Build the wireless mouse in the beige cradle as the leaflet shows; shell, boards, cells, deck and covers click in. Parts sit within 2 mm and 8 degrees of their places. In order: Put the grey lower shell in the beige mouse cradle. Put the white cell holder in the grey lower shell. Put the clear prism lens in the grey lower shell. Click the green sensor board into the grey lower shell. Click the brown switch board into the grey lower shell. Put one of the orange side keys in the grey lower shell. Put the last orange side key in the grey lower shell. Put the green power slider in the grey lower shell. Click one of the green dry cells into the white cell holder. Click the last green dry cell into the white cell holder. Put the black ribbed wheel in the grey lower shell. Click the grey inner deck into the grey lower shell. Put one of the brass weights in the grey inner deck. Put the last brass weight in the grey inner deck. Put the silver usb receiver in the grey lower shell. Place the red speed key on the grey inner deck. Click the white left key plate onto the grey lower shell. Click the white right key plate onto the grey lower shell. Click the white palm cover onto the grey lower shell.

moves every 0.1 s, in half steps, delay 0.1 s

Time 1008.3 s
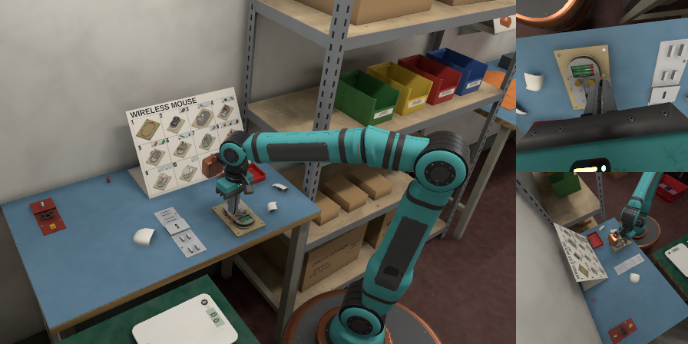C535 R502742534500600499422499437005

R529518525
R511514509
R502506502502500500500
hold
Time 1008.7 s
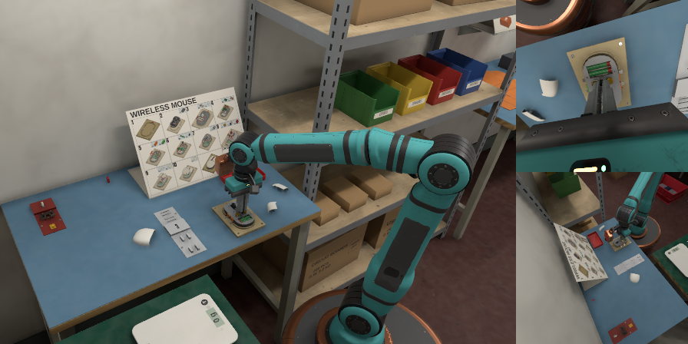C535 R506745537500600500418500443005

hold
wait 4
R500500498
hold
hold
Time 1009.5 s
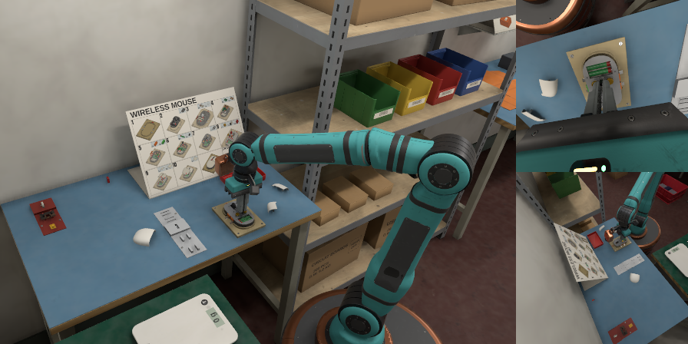C535 R506745537500600500418500443005

hold
R502502500
R502508500
R502510500
R502510498
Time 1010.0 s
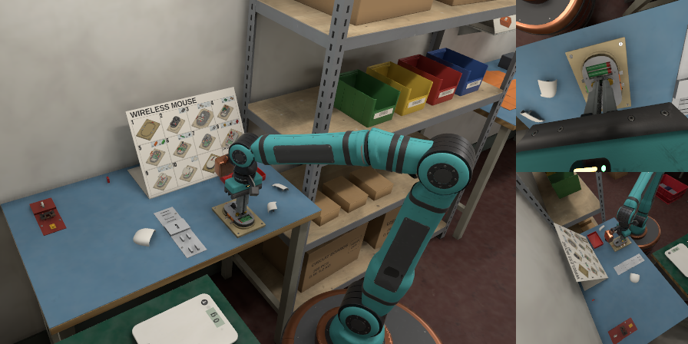C535 R506747537500600500418500443005

hold
hold
hold
hold
R502498500500500500510
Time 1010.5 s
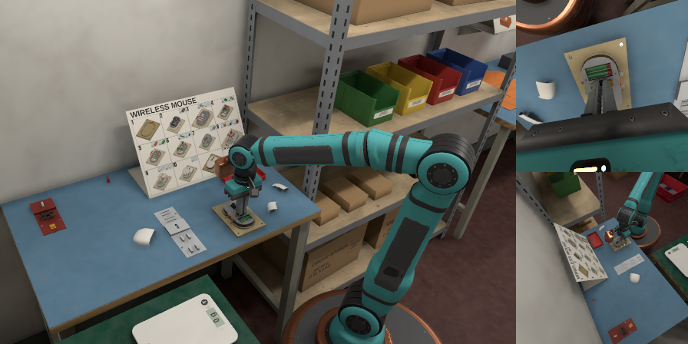C535 R506748537500600500418500443005

R502498500500500500505
hold
hold
R500492500
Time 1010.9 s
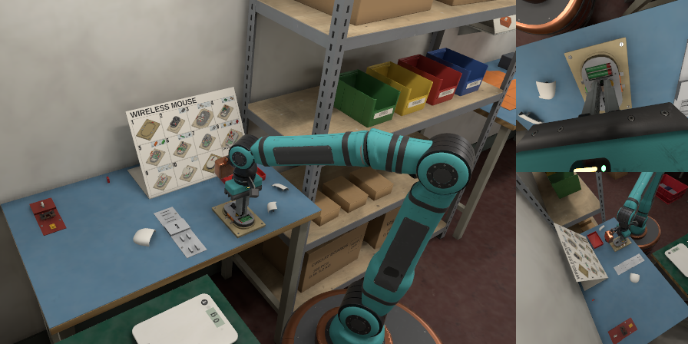C535 R506748537500600500418500443010

R498480498500498500500
R480470500498484498500
R450468502496460496500
R416474504493432493500
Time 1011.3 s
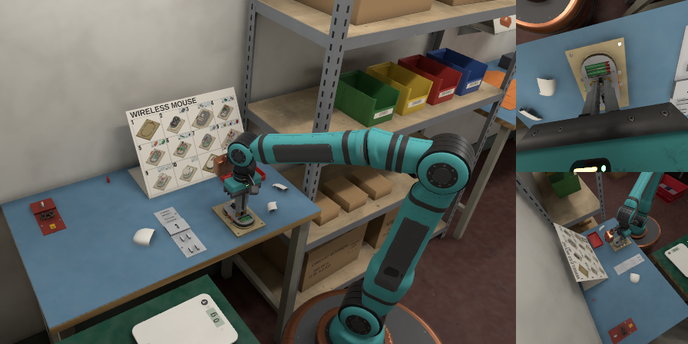C535 R504745537500600500421500439010

R388482505491410489500
R372490507492396487510
R364494510492390487500
R364498512496388486500
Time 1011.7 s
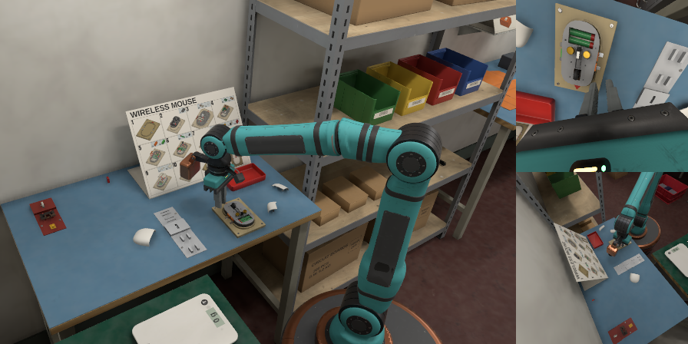C535 R483742538509600498468501405020

R365498514498388484500
R363498518500388484500
R362498522502390484500
R362498528506390485500
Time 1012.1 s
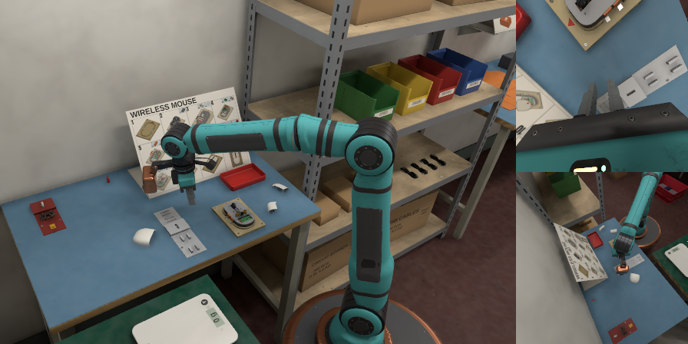C535 R460742541518598506532500405020

R363496532509390487500
R361496536511388489500
R361496538513388490500
R360498542513388492500
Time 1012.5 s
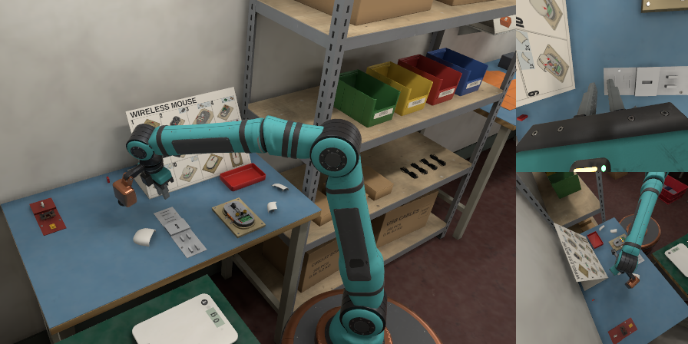C535 R439742546517596520578500437020

R358496547516388496500
R357496551516388498500
R357496549516390502500
R368502545517398504500
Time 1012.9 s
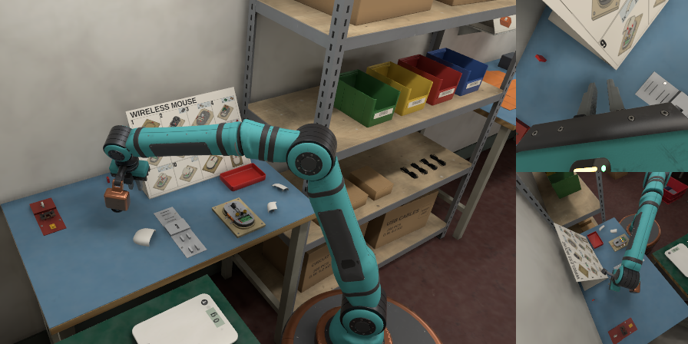C535 R415742553502594534600499497020

R390508537513414505500
R423514527511438505500
R455518515504464504500
R483514508502484504500
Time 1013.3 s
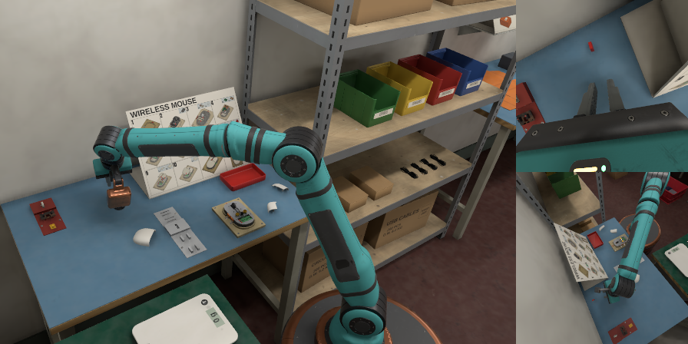C535 R396744559483591537590499544020

R498508504
R502504502
hold
hold
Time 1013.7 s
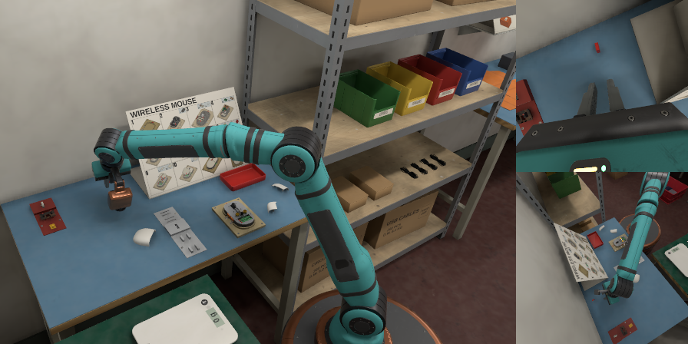C535 R396745560481591537589500547020

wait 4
R504496502
hold
hold
R498498516
R490500531
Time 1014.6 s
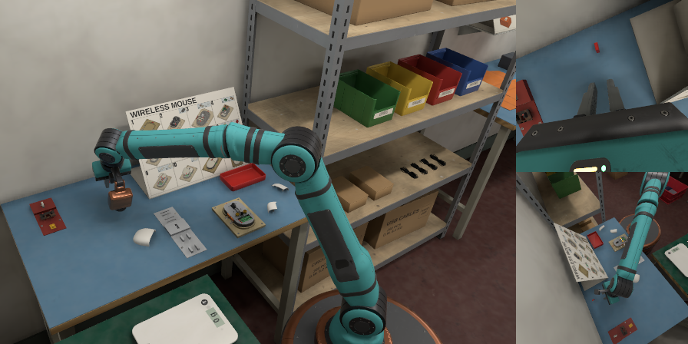C535 R396746560481591537589500546020

R480506553
R471508564502498502500
R468512572
R468514572
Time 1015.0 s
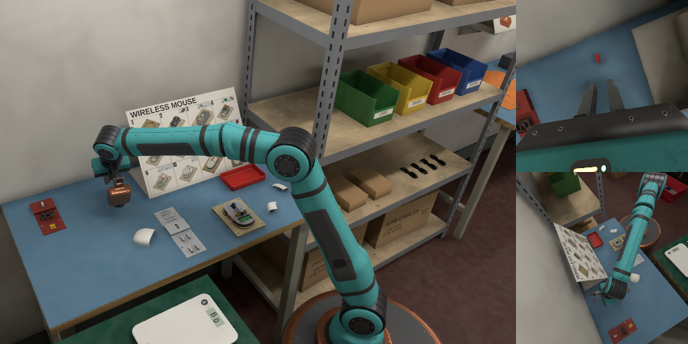C535 R393747567481591537589500546020

R477524559
R483528540
R492528521
R497520510
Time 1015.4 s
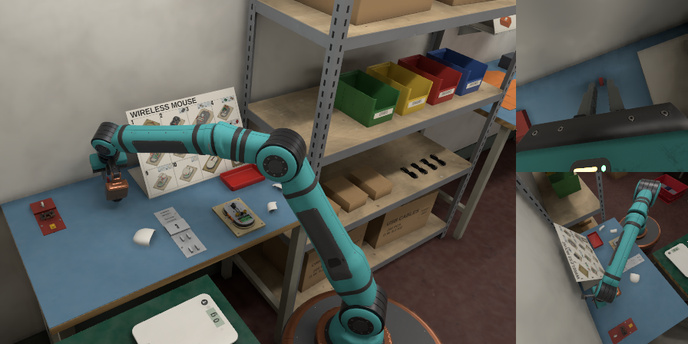C535 R388751577480591537588500547020

hold
hold
hold
R502498500500500500480
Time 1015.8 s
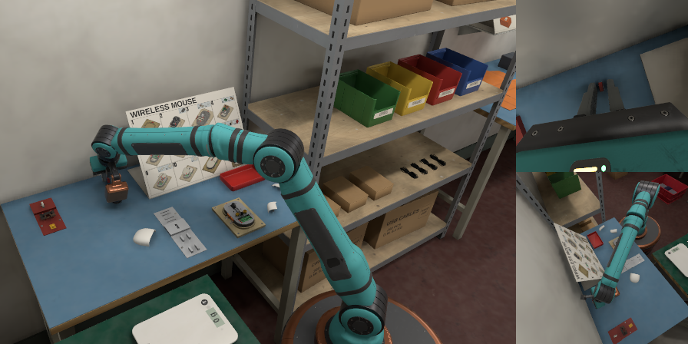C535 R388754578480590538588500547020

hold
hold
hold
hold
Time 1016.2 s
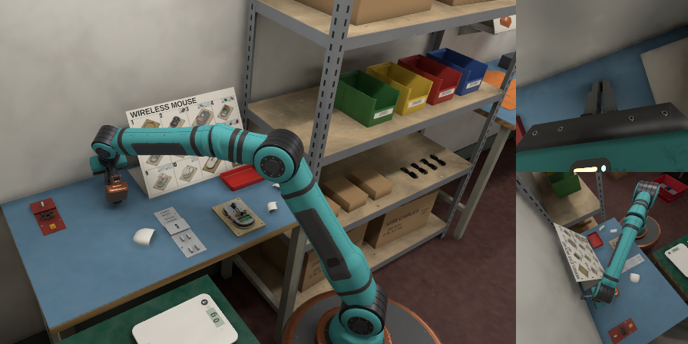C535 R388754578480590538588500547006

hold
R502486500
R504474498
R512458482
R524450463500498500500
R544450428
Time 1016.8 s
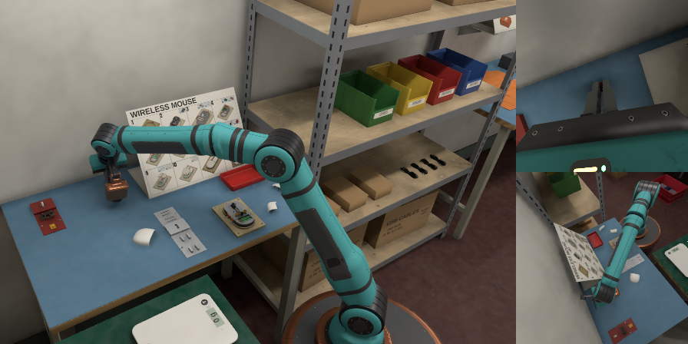C535 R388750577480590538588500547006

R565456400500496500500
R585466381500494500500
R599474378
R614480392498494500500
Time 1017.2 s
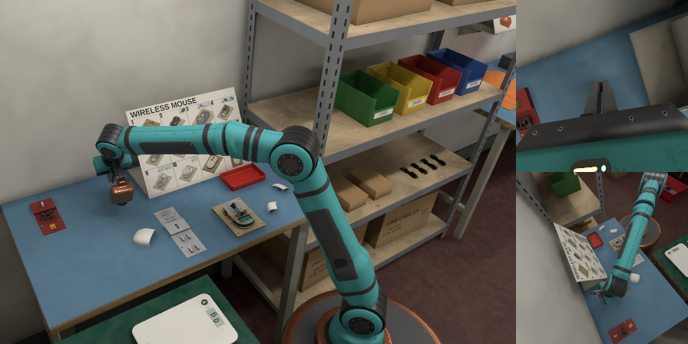C535 R399743561479590538587500549006

R628484409
R641488431498496498500
R651490448498496498500
R655492466498496498500
